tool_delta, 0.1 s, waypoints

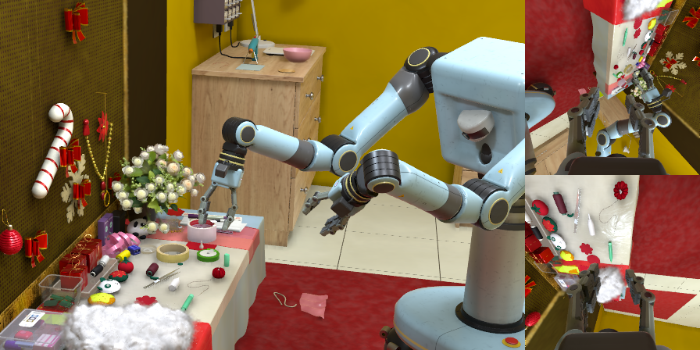R -89 696 1822, -23 94 -26, 97 19 -18, 44. L 141 589 1599, -45 66 60, -78 -62 8, 44. Camera 883, 1 30 95, 100 -4 0

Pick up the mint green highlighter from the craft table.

R504502512501499499500 L506491509500500501500
